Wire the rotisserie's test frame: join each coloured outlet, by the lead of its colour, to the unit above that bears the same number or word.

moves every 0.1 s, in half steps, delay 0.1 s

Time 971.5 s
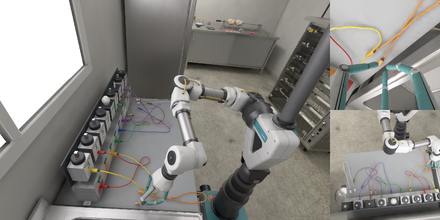C538 R493686329464593491520498402019t500473699i509505700m491505700e526603426

R500546500e496522496
R502534500
R502522498
hold
Ri505501501
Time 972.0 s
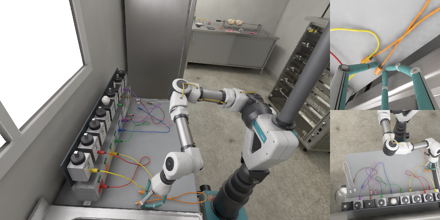C538 R493695329464593491521498402017t500473699i506505698m491505700e525607426

Ri508502503
Rt500500501i510503503
Ri510502503
R502504500t500505500i499499501m505497499
Rt500506500m505497500
Rm505497500
R502504500t500505500i498498501m504498500
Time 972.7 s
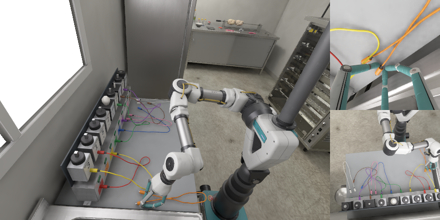C538 R493695329463593491521498402011t500478700i505504699m494503700e525607425

R502504500t500506500i498498501
Ri497498501
Rt500503499i497498499m507497497
Rt500506498i492495496m512494495
Rt500510496i488492493m517491492
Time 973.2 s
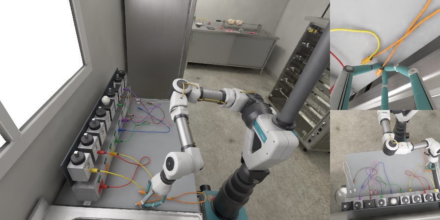C538 R493695330463593491521498402006t500482700i504503699m494503700e525607426

Ri488493494
R504494500t500509497i488495495m517490492
R508478499
R511458507t500507499i490497497m514491494
R515440522500502500500t500505499i492498498m512492495
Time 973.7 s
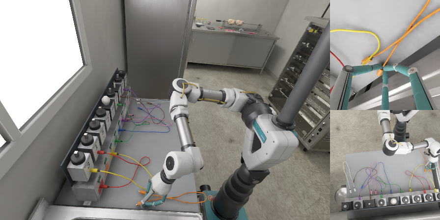C538 R493693330464593491521498402003t500484698i503499698m496503700e525607426

R512438551500506502500
R503450582500512502500t500506498
R479468597500514502500e511478581
R446482595500516502500
R417492582502516502500
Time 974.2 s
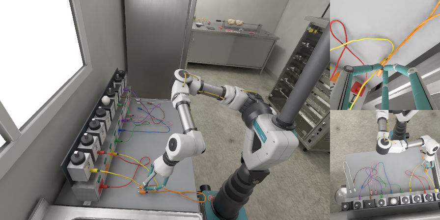C538 R492683344462592493514498401004t500484699i504499699m496503700e527601438

R397500566502518502500
R394508558502516502500
R401512553500514502500e500518518
R419516545500510502500e500516514
R441514529
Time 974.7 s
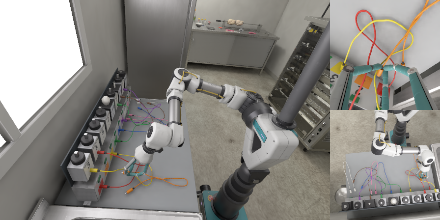C538 R470684359461592498502499400004t500484699i504499699m496503700e528602447

R463512514
R482506502
hold
hold
hold
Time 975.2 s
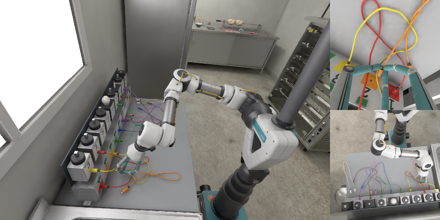C538 R464686362460592499501499400004t500484699i504499699m496504700e527604447

R482498500500516502500t500507498i490497496m513491494
R464498500500530502500t500508498i489496496m514490494
R454498501500528502500m515490493
R460498499
R472498501
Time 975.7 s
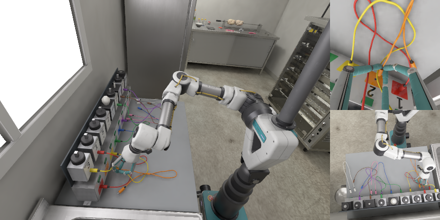C538 R458687363460591504488499401004t500484699i504499699m497503700e526605443

R480496500i488496495
R484496500
R484496498
R484498498
R484498500
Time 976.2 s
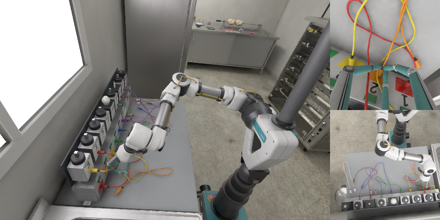C538 R453686363460591504487499401004t500484699i504499698m497503700e526606440

R478496500t500510497i486496495m516489492
R472496501t500512496i485495493m517488491e499502488
R476496501t500513496i483494493m519488491e499500490
R484498500
R500498498m518488491
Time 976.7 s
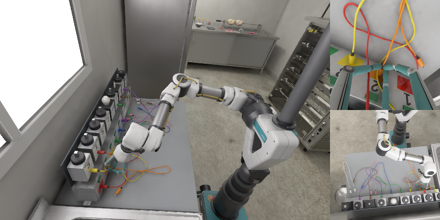C538 R450686363460592505486499401003t500484699i504498698m500503700e526607438

R510498499
R512498499
hold
Rt500508498i488497496m510489494
Rt500510497i486497495m511488493
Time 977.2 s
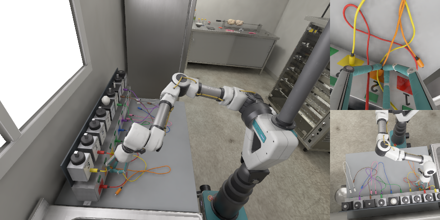C538 R451686363459591504486499401004t500484699i503498698m502505700e526606439

Rt500512497i485496494m513487492
R506498497t500495500i503506501m494498500
Rt500496499
Rm494498499
Rt500495500i504505501m495500499
Rt500493501i503503500
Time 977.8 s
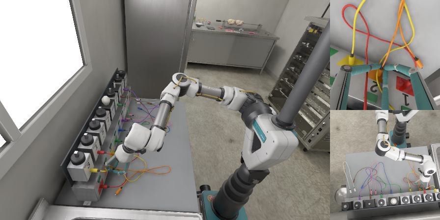C538 R452686363459591504487499401009t500480698i506502699m495504700e526606439

hold
hold
Rt500499501
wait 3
R510486497
R518472496
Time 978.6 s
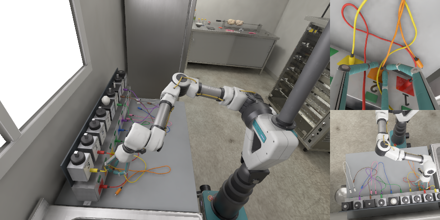C538 R452686363459591504487499401019t500473700i509505699m491505699e526606440

R530454495500494500500
R540444494500488500500
R541452491500476500500e509472529
R541466489500466498500e510478533
R537480490502458498500
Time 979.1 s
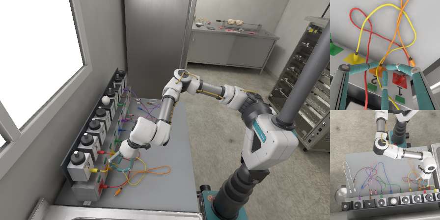C538 R457678362459591501493499400019t500473700i509505699m491505699e527601444

R535486490502456498500
R533488490502454498500
R531490488500454498500
R524494485500454498500
R518500480500454500500
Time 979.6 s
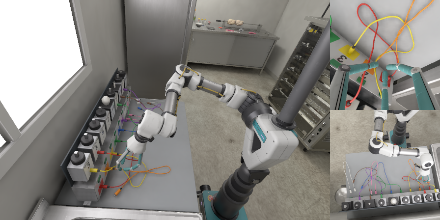C538 R465675359462592489526499404019t500473700i509505699m491505699e529600452

R509508475502454500500
R505514471502454498500e498512500
R501516470500456498500
R499516470500456498500
R499514470500454500500
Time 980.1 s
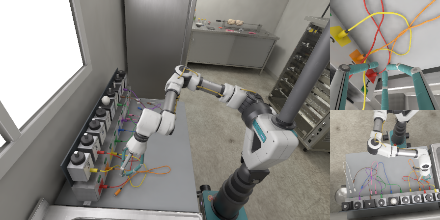C538 R467677354469592477558499418019t500473700i509505699m491505699e529602453

R499514470500454500500
R501516470502454500500
R499516470502458500500
R499510474500464500500
R500508480500474500500
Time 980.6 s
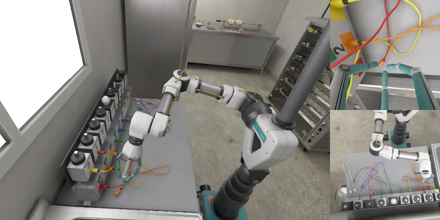C538 R467681347479593469582499443019t500473700i509505699m491505699e527607450

R501504490500486500500
R502500496500494500500
hold
hold
hold
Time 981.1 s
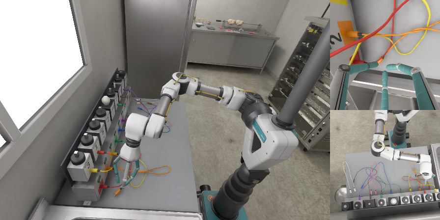C538 R467682345483593466588499453019t500473700i509505699m491505699e527609448

R517516486500508500500e497500490
R525534475502514500500
R525548475502514500500
R513550487
R498538500
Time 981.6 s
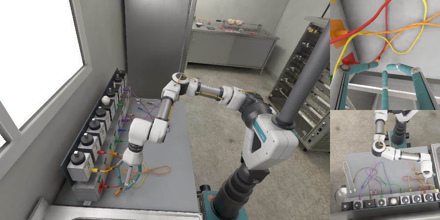C538 R470687342482593468585499448019t500473700i509505699m491505699e526610446

R487522510
R485510512
R487510510
R489512505
R491514505
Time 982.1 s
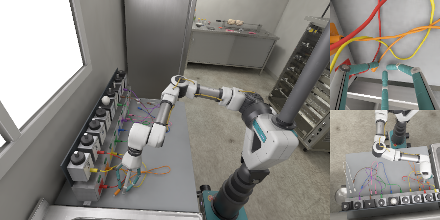C538 R468693343481593468585499447019t500473700i509505699m491505699e526613446

R492512503
R494510503
Ri503500501
Ri506499502
Ri507498502
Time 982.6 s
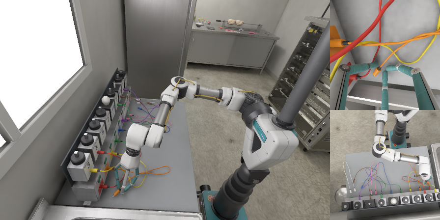C538 R466695344481593468585499447017t500474699i506506698m491505699e526615446

Rt500498500i508497502
Ri509497502
Rt500498500
R500500498t500499500i509499502
R497498494500500500500t500501500i510499502
R495500493t500501500
R495504493i507500502
R497506494i503501502
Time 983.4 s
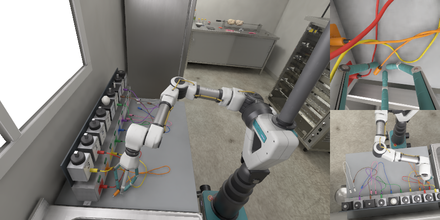C538 R466694344481593468585498447019t500474699i511504698m491505699e526615446

Ri499501501
Ri496501501
Ri495502501
Ri497503501
Rt500502500i502500501m502499500
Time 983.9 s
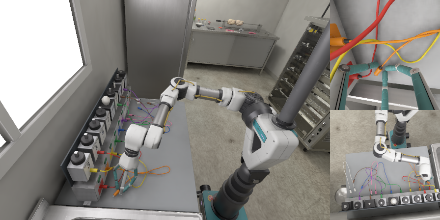C538 R465695343481593468584499447015t500474699i504504698m491505699e526615445

Rt500504500i499497501m504498500
R502502496
Rt500504501m504498500
Rt500504501i498497501m505497500
Rt500504500i497497500m506497499
R502504496t500506500i496497500m507497499
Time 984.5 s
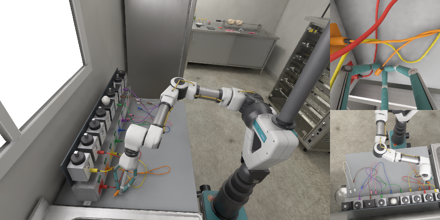C538 R465695343481593468585499447008t500480700i503503699m493503701e526615445

Rt500502499i499499499m505499498
Rt500505498i493496497m511496496
Rt500510497i487493495m516492493
R504502498t500512497i485492494m519490492
R509494495
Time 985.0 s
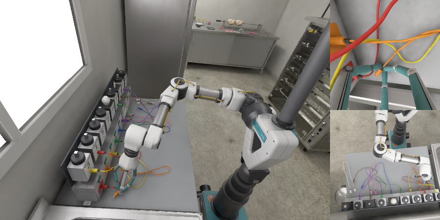C538 R465695343481593468585499447004t500483699i502500699m494503701e526615445

R515480492
R519452490e502472502
R521426494500502500500t500507498i490495496m514493494e505456506
R531408505500510500500e510442519
R542408517500518500500
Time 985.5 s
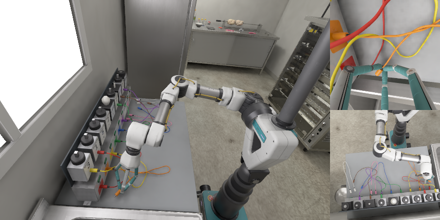C538 R467688342481593468584499446003t500484699i502500699m494503701e526611445

R555414538500528500500
R563424557500536500500m514492494
R561436580500542500500
R553448595500544500500i488495495
R540456604500544500500t500508497i487494494m516491492
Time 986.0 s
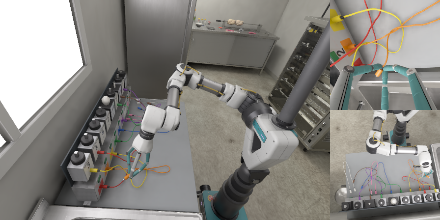C538 R477671352474592472571499430003t500484699i502500699m495503701e531599457

R528460608500544500500t500510497i486493494m517490492
R508462610500544500500i485493493m518490492e547472575
R492466612500546500500t500509498i486494494m516491493e543476564
R476468611500546500500t500508498i488495495m515491493e541480556
R466470609500544500500t500507498i489496495m514492494
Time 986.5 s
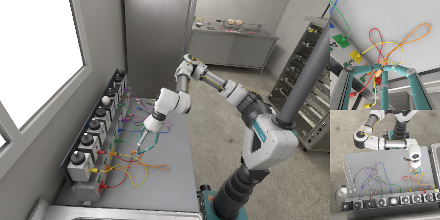C538 R481662377465592482543498410003t500484699i502499699m495503701e541593475

R451470602500544500500
R438476596502544500500
R425478581502540502500
R423482565502534502500
R434486542502524502500e492496487
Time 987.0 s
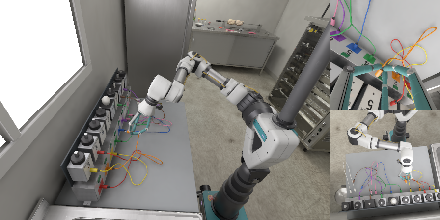C538 R469657400461592494511498401003t500484699i502500699m495503701e546591482

R450492524
R471494507500506502500
hold
hold
hold
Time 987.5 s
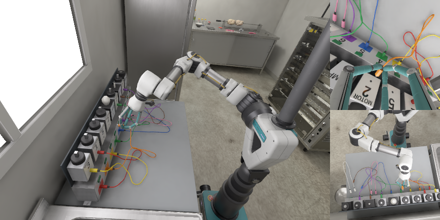C538 R459655407460592498500498400003t500484699i502500699m495503701e544591480

hold
hold
hold
R482498500500498496500
R462498504501496492500
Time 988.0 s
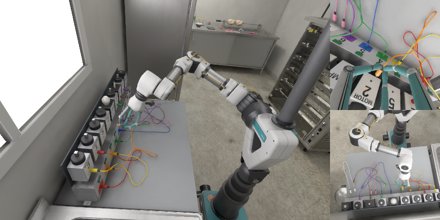C538 R458655406460592499500498400003t500484699i502500699m495503701e544591480

R454498503
R460498501
R472496499
R480496498
R484498498
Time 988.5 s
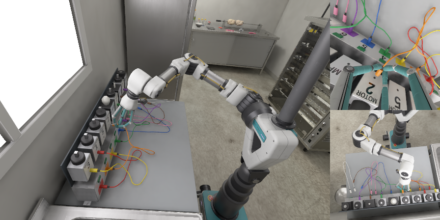C538 R451655407464593498502499400003t500484699i502500699m495503701e541592475

R486496498
R488496497
R488496497
R490498497
Rt500508498i487494495m516491493
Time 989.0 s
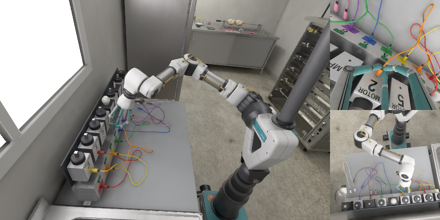C538 R447655407464593498502499400003t500484699i502500699m495503701e539592473

Rt500509497i485493494m517490492
Rt500510497i484493493
hold
Rt500511496i483492492m519489490
Rt500512496i482491491m520488490
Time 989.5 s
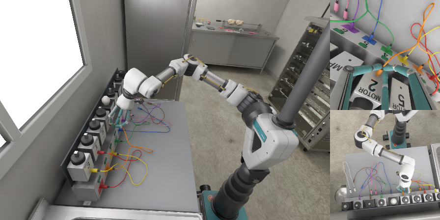C538 R447655407464593498502499400003t500485699i502499699m496503701e539593472

R494496497i481491491
R486496498
R477496497t500513496m518488491
R479496496
R488496497
R498498498
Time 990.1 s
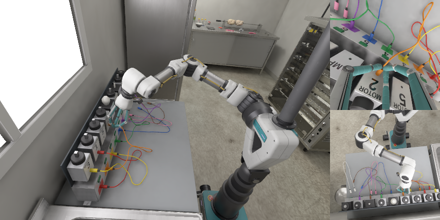C538 R446655407464593499501499400002t500485698i502499699m500504699e538593471

R510498497e510496515
R512498499
hold
Rt500511497i485494493m513487492
Rt500512496i484493492m515486491
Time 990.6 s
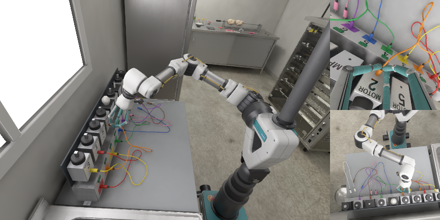C538 R446655407463593498502499400003t500484698i501498699m500506700e539592472

Rt500513496i483493492m516485491
Rt500495500i507504502m494497499
Rt500496499
Ri508504503m494498500
Rt500495500i505504501m496500500
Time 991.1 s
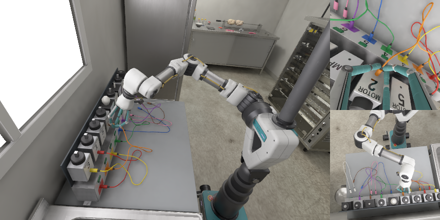C538 R447655407463593498502499400008t500481698i504500700m495505699e539592473

Rt500493501
Ri501503499
Rt500498501i500502499
Rm499500500
Rt500500501
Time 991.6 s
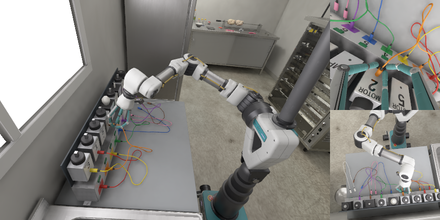C538 R447655407463593498502499400018t500474699i509505700m491505699e539592473

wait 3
R507486495
R516474496
R533458506500502500500
R549454521500504500500
R562464551500508500500
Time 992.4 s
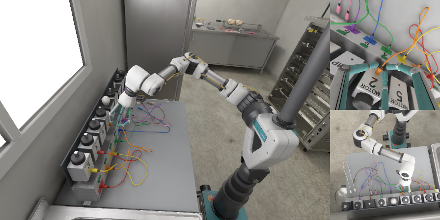C538 R450651408463593498501499400019t500474700i509505700m490505699e541590474

R569482577500510500500e555496576
R567500597500514500500e564504585
R562508608500514498500e570514589
R551510613500516498500e568520581
R542510620500516498500e567524575
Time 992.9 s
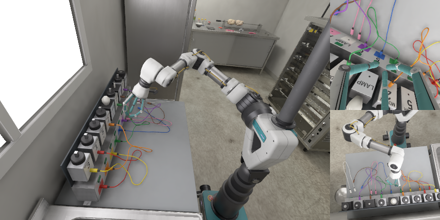C538 R463649427463593501493498400019t500474700i509505700m490505699e552589490

R532510623500516500500
R528508624500516500500
R526508624502514500500
R526508624502514500500
R526510624502516500500e564530547
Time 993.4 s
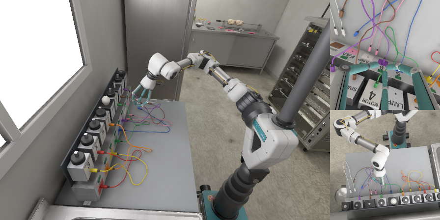C538 R470651455463593505481498402019t500474700i509505700m490505699e567595505

R526512624500516500500e565526543
R524518622500516500500e563528539
R521530618502516502500e558536536
R518548609502516502500e550536529
R515564593502516500500
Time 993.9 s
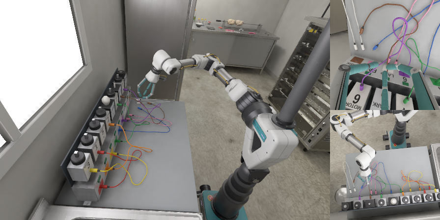C538 R474656483464593510470498405019t500474700i509505700m490505699e581602515

R503580562500514500500
R493588529500514500500
R490580503502512500500
R491562491502510502500
R495534491
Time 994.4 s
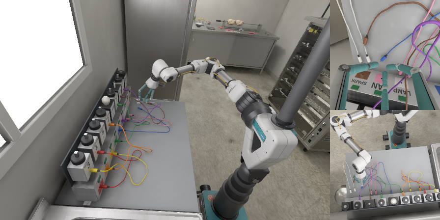C538 R474674494466593514460499408019t500474700i509505700m490505699e585609518

hold
hold
hold
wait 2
R494518499500502500500
R486542500500504500500
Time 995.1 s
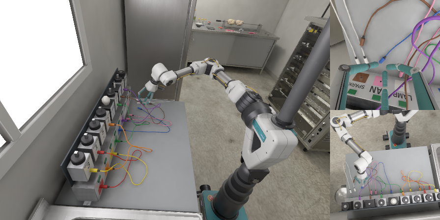C538 R473677493465593515458499409019t500474700i509505700m490505699e584610518

R480564500500506498500e477508491
R482570500
R488562499
R496550498
R502536498
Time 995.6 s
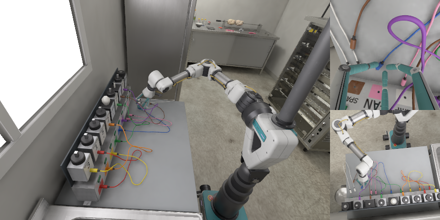C538 R470691493467593516456499410019t500474700i509505700m490505699e579612516

R504524498
hold
Ri502501501
Ri505503502
Ri508504503
Ri509504503
Rt500503500i500500501m502499500
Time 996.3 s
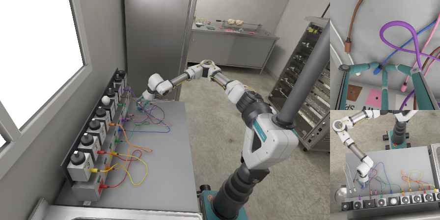C538 R470695493466593516456499410018t500474700i507504699m490505699e579614516

R502504500t500506500i498498501m504498500
Rm504498500
R502502502t500506500i498498501m504498500
Rt500506500i497498501m505498500
Rt500506500m505497500
